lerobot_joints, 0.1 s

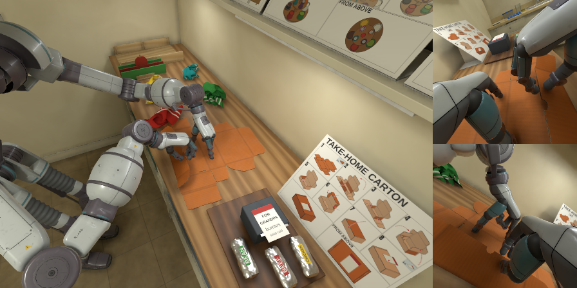R joints 73 38 -63 123 21 -77 56, 664 -11 912, 19 5 -98, 94 28 19, 11, tips 19 43 150, 30 72 153, 6 76 154. L joints 66 30 -39 96 62 -74 -5, 741 60 880, -12 -10 -99, -67 74 0, 75, tips 21 7 153, 21 -121 155, 9 -56 78. Torso joints 462. Base. Camera 748 -696 1659, 5 71 -70, 100 -6 2
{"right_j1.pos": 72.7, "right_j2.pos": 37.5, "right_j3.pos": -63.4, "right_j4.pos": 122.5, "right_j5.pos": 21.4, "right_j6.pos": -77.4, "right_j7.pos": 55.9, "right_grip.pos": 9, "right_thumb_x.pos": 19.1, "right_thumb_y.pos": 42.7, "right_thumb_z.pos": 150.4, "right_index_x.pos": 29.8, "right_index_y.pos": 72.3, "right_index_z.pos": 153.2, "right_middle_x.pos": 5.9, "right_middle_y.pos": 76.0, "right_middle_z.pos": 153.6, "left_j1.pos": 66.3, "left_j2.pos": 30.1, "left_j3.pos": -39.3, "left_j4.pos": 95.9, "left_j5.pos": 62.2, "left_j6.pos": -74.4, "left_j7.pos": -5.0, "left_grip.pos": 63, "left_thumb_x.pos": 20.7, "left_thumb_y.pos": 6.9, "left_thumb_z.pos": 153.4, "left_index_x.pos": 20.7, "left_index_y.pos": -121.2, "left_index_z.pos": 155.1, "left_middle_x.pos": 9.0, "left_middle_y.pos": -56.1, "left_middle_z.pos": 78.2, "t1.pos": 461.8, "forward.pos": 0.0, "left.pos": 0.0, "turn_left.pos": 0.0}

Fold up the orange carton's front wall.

{"right_j1.pos": 72.8, "right_j2.pos": 38.0, "right_j3.pos": -62.8, "right_j4.pos": 124.6, "right_j5.pos": 22.9, "right_j6.pos": -79.9, "right_j7.pos": 56.1, "right_grip.pos": 8, "right_thumb_x.pos": 22.1, "right_thumb_y.pos": 44.8, "right_thumb_z.pos": 151.4, "right_index_x.pos": 29.8, "right_index_y.pos": 71.3, "right_index_z.pos": 153.2, "right_middle_x.pos": 5.9, "right_middle_y.pos": 74.7, "right_middle_z.pos": 153.3, "left_j1.pos": 64.8, "left_j2.pos": 30.2, "left_j3.pos": -39.1, "left_j4.pos": 95.1, "left_j5.pos": 62.4, "left_j6.pos": -72.5, "left_j7.pos": -6.5, "left_grip.pos": 51, "left_thumb_x.pos": 21.3, "left_thumb_y.pos": -6.3, "left_thumb_z.pos": 155.4, "left_index_x.pos": 21.7, "left_index_y.pos": -107.2, "left_index_z.pos": 157.1, "left_middle_x.pos": 9.0, "left_middle_y.pos": -56.2, "left_middle_z.pos": 78.1, "t1.pos": 459.8, "forward.pos": 0.2, "left.pos": -0.1, "turn_left.pos": 0.0}
